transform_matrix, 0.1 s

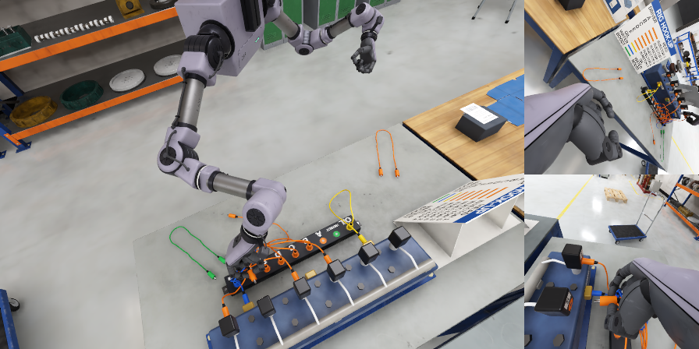R 366 -716 203, 34 -21 -92, -87 -44 -22, 3, tips 13 32 108, 22 55 110, 5 45 63, -12 43 55, -28 40 51. L 455 199 271, -49 -86 -18, -67 24 70, 12, tips 15 -28 109, 23 -65 110, 5 -44 74, -11 -40 66, -27 -38 59. Base. Camera 555 -847 893, -33 51 -79, 91 39 -13
right matrix: 0.360 -0.868 0.342 0.366 -0.872 -0.443 -0.207 -0.716 0.332 -0.224 -0.916 0.203; gripper: 0.003; thumb: 0.013 0.032 0.108; index: 0.022 0.055 0.110; middle: 0.005 0.045 0.063; ring: -0.012 0.043 0.055; little: -0.028 0.040 0.051
left matrix: 0.558 -0.671 -0.487 0.455 -0.461 0.238 -0.855 0.199 0.690 0.702 -0.177 0.271; gripper: 0.012; thumb: 0.015 -0.028 0.109; index: 0.023 -0.065 0.110; middle: 0.005 -0.044 0.074; ring: -0.011 -0.040 0.066; little: -0.027 -0.038 0.059
base: 0.000 0.000 0.000

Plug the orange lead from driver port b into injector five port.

right matrix: 0.360 -0.868 0.343 0.367 -0.872 -0.443 -0.207 -0.714 0.331 -0.225 -0.916 0.202; gripper: 0.000; thumb: 0.015 0.039 0.106; index: 0.021 0.049 0.106; ring: -0.012 0.042 0.056
left matrix: 0.558 -0.671 -0.488 0.455 -0.462 0.237 -0.855 0.201 0.689 0.703 -0.178 0.272; index: 0.022 -0.064 0.110; middle: 0.005 -0.044 0.073; ring: -0.012 -0.040 0.066
base: 0.000 0.002 -0.001
